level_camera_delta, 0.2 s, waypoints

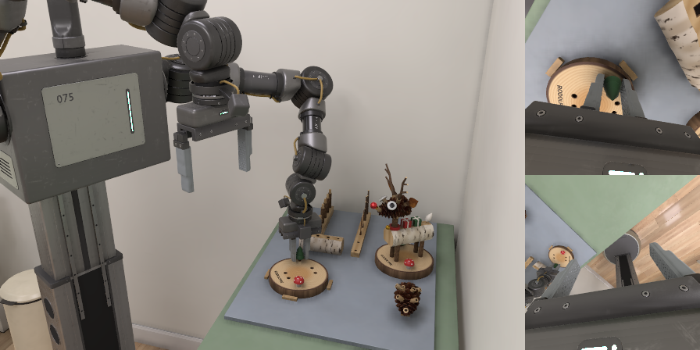R -80 309 756, 0 100 0, -71 0 -70, 110. L 92 757 1224, 0 100 0, 96 0 28, 27. Base. Camera 1662, -1 38 92, 100 2 0

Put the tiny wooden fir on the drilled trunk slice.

R500500500 L500504500500500500495 B500500500
